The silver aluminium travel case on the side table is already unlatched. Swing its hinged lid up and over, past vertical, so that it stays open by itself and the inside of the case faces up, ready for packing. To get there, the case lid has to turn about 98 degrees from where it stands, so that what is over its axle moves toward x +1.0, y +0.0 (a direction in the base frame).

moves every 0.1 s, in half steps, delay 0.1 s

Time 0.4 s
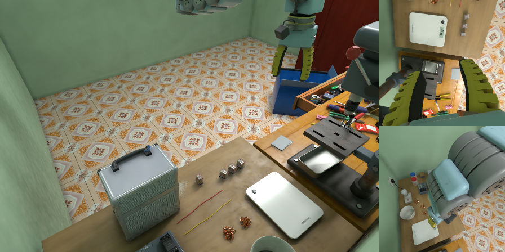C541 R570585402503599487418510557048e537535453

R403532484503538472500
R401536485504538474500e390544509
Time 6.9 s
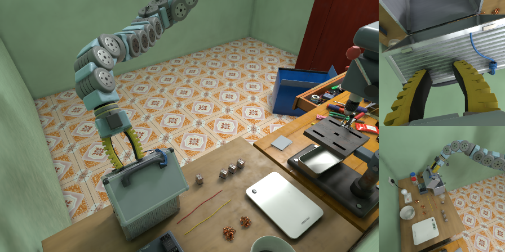C541 R459622356540570441583500556038e443585452

R485522535484500489500
R488524536486500489500
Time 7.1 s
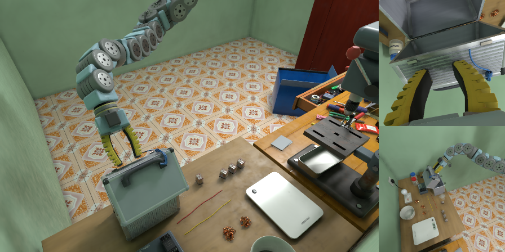C541 R458624359542566438583500556038e444589455

R503526536487500490500
R516528532487500490500
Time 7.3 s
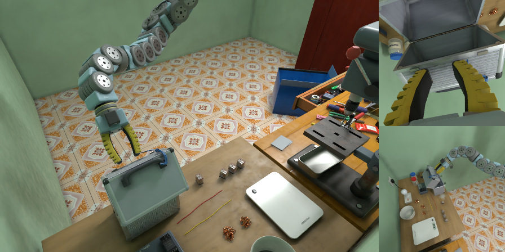C541 R457626363544561435583500556038e446598459

R526530530487498490500
R525528531488500492500
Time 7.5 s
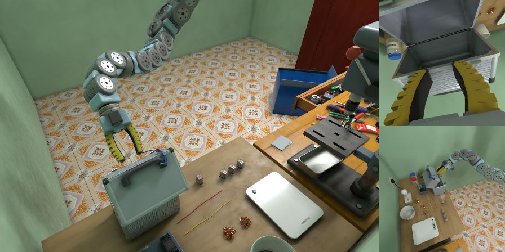C541 R459630368547555431583500556038e453609464

R539526533487500490500
R558528538484500489500
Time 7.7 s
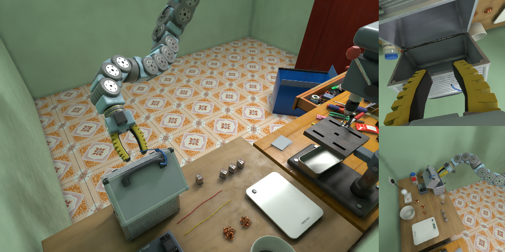C541 R461632370548552429583500556038e456613465

R564528540484500489500e568584540
R562524536484498489500e555576539
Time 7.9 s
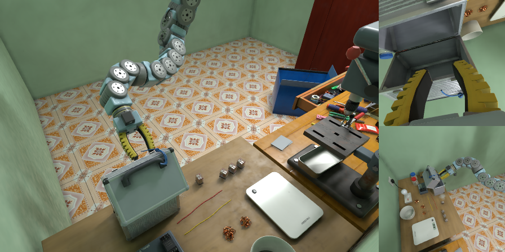C541 R467635375550546426583500556038e465620469

R549514526488498492500e548546533
R530508513493500494500
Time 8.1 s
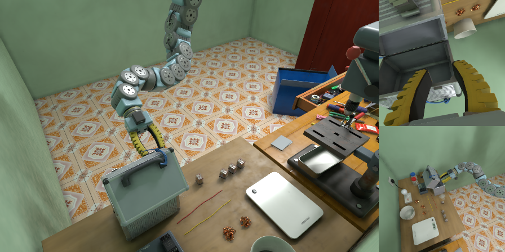C541 R475638380552538423583500556038e474630475

hold
R497500499
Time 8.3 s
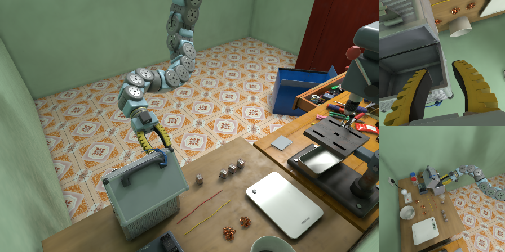C541 R477638381552536423583500556038e475631475

hold
hold
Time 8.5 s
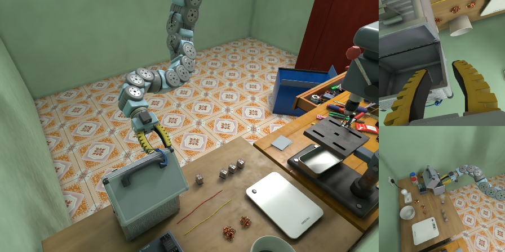C541 R477638381552536423583500556038e475631476

R514508478
R529516457
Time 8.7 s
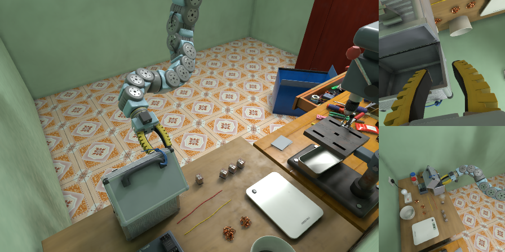C541 R477638381552536423583500556038e475631476

R539518445
R541518445498500501500
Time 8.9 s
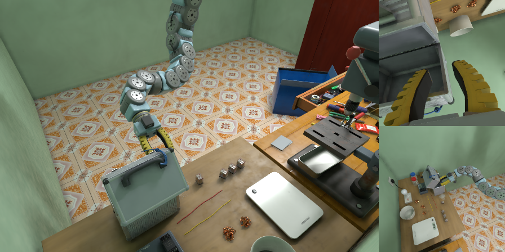C541 R481641374553536423583500556038e476630471

R533514457
R521508473500500500500
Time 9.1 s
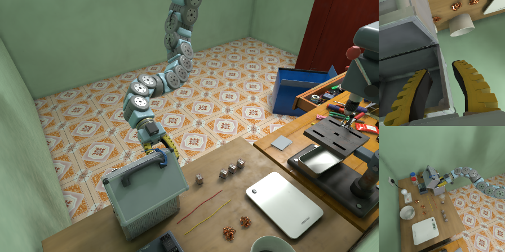C541 R485642369553535423582500557038e476630470

R508504488
hold
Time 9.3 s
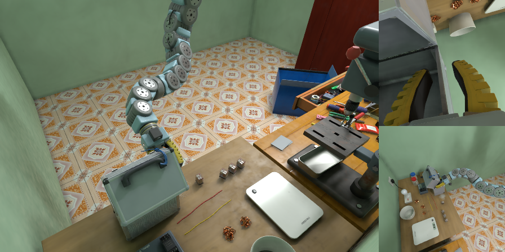C541 R487643366553535423582500557038e475629468

hold
R501500502500500500462
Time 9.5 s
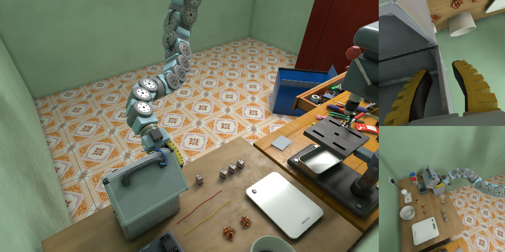C541 R487644366553535423582500557038e475629468

R502500499
hold
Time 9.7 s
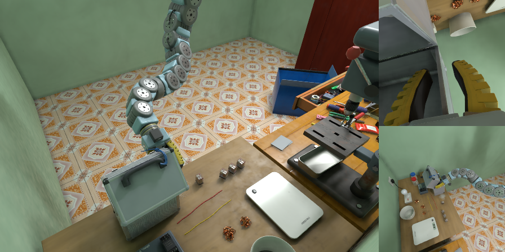C541 R487644366553535423582500557028e475629468

hold
hold
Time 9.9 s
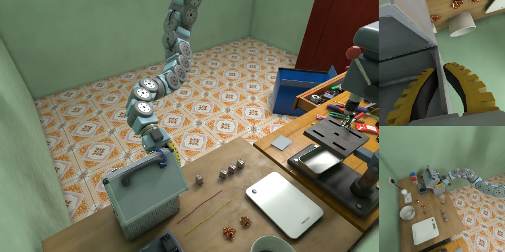C541 R487644365553535423582500557003e475629468

hold
hold
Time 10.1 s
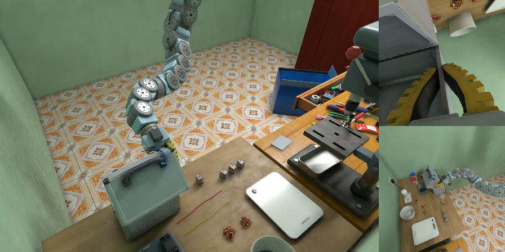C541 R487644366553535423582500557002e475629468

R503498497506500504500
R506496493513500510500
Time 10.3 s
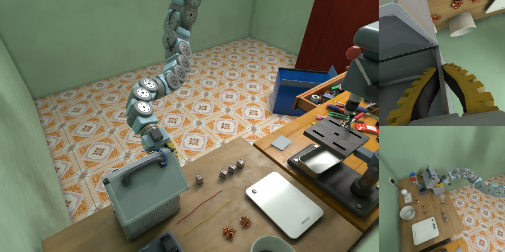C541 R487644366553536423582500557002e475628467

R510496489520500515500
R511494486525500517500
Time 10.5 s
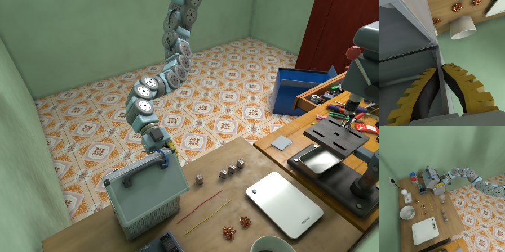C541 R488643365552541425582500557002e476627466

R511496486528500518500
R511496486525500517500
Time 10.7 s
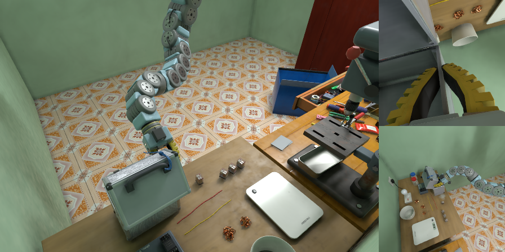C541 R489642363547555431582500557002e477619459

R511496486523500516500
R511498486523500516500
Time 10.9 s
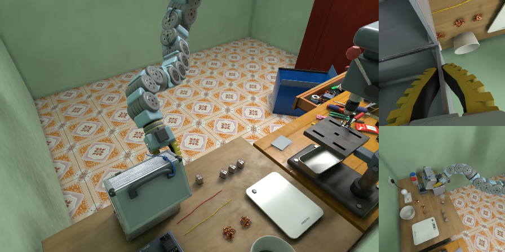C541 R490642362543565437582500557002e477613454

R511498486520500515500
R510500487518500512500
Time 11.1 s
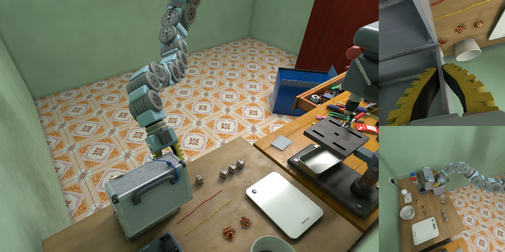C541 R491642360538573444583500557002e478608450

R510502487518500512500e496446467
R510502489516500512500
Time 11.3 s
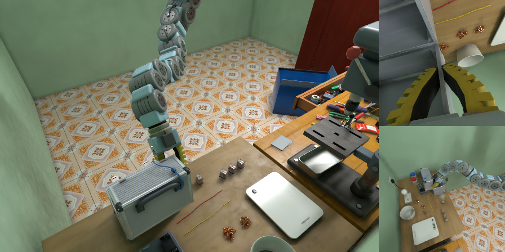C541 R492642358535579450583500556003e477601445

R508502492513500510500
R508502492511500506500
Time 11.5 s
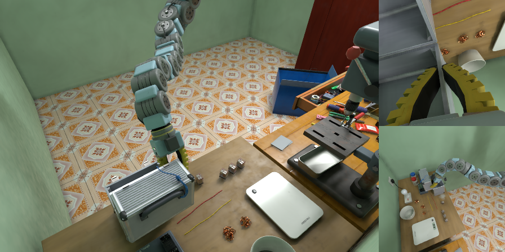C541 R493643357530584455583500556002e477596442

R505502496509500505500
R503500497505500502500
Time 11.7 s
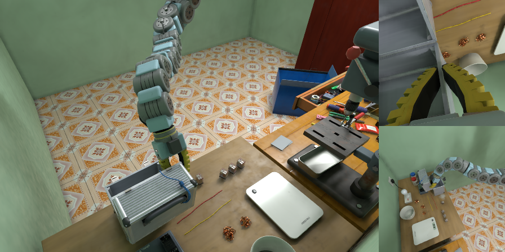C541 R494643356528586458583500556002e477593440

R500500500503500501500
hold
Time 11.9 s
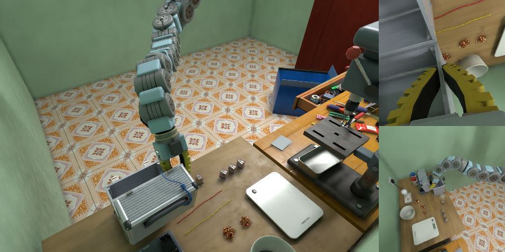C541 R494643355527588460583500556002e477591438

hold
R500500500500500500520
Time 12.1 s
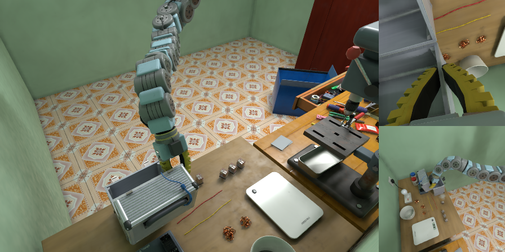C541 R494643355527588460583500556002e477591438

hold
hold
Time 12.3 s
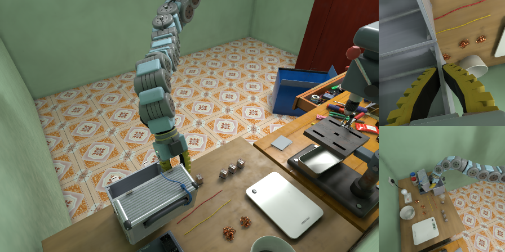C541 R494643356527588460583500556009e477591439

hold
R495492509500500500540
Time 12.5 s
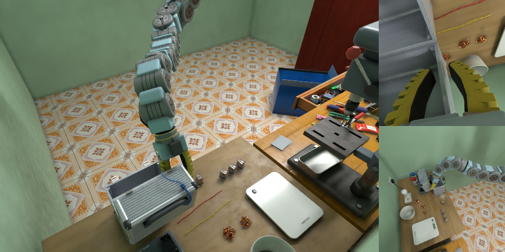C541 R494643355527588460583500556027e477591438

R483478525500500500540
R469464544500500500540e498512534
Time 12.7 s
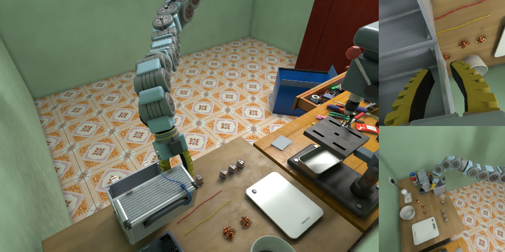C541 R493642357527588460583500556048e477593441

R460454557500498500534e488494542
R455440562499498498500e490484546
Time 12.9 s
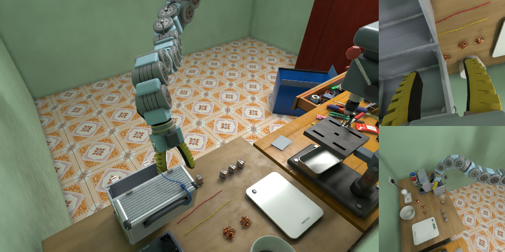C541 R489637363527587460583501556086e477593446

R455432562e499482538
R458436558e504484524
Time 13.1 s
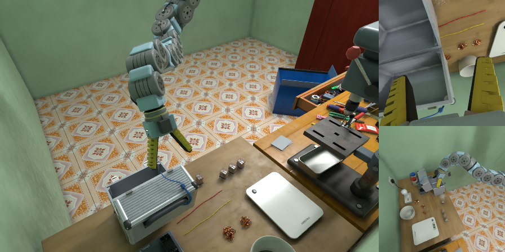C541 R484630370528587459582501557092e478592451

R466448546502500499500e500482515
R479466531
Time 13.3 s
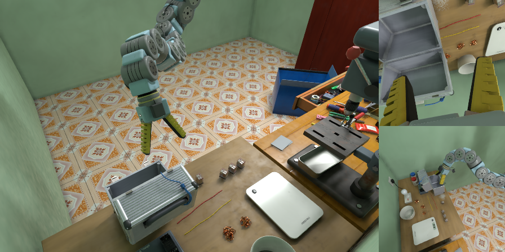C541 R481624375528586458583501556092e479591452

R491484515
hold
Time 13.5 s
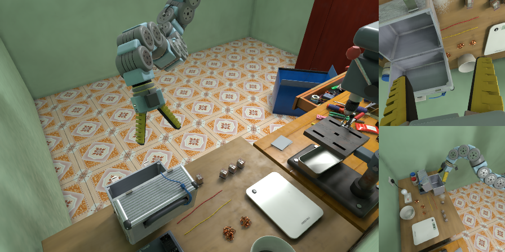C541 R478620379528586458583501556092e479589453

hold
R499498498
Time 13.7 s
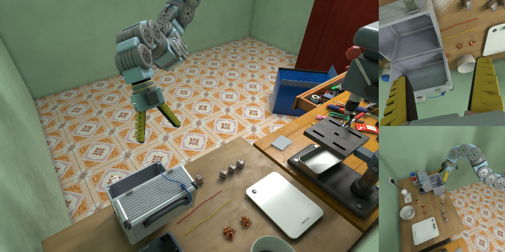C541 R478620379528587459583500556092e479589453

hold
hold
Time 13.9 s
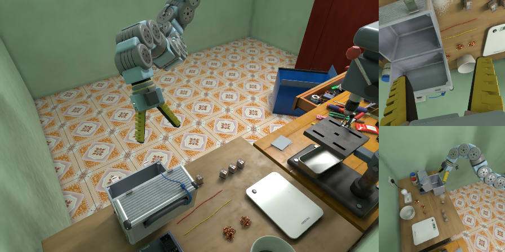C541 R478619379528587459583500557092e478589453

hold
hold
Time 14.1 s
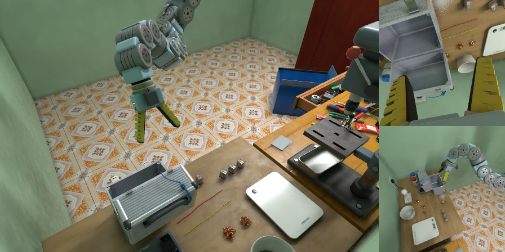C541 R478619379528587459582500557092e478589453

hold
hold
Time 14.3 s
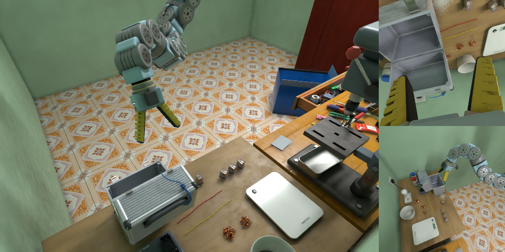C541 R478619379528587459582500557092e478589453

hold
hold
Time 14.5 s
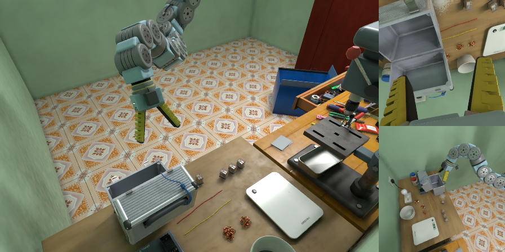C541 R478619379528587459582500557092e478589453

hold
hold
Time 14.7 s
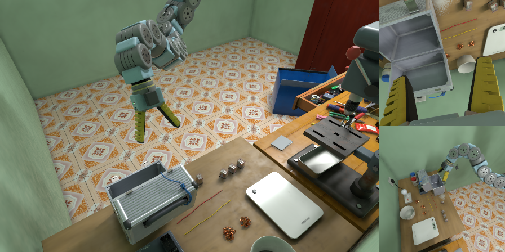C541 R478619379528587459582500557092e478589453

done
